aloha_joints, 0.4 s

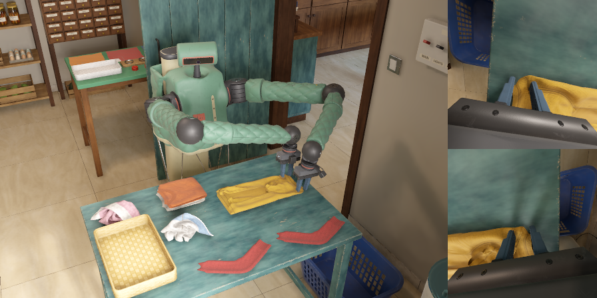R joints 108 10 -106 100 -79 80 -90, 680 163 15, 6 -10 -99, 5 99 -10, 31. L joints 101 40 -102 97 104 -81 -128, 809 160 15, -7 -10 -99, -5 -99 11, 31. Torso joints 448. Base. Camera 2074 -954 1282, -74 41 -54, 49 87 -1
[1.769, 0.704, -1.784, 1.690, 1.816, -1.421, -2.241, 0.28, 1.883, 0.169, -1.855, 1.748, -1.379, 1.396, -1.575, 0.28, 0.448, 0.000, 0.000, 0.000]

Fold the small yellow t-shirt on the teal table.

[1.764, 0.694, -1.781, 1.692, 1.814, -1.416, -2.231, 0.16, 1.884, 0.180, -1.862, 1.759, -1.382, 1.401, -1.576, 0.13, 0.447, 0.000, 0.000, -0.001]
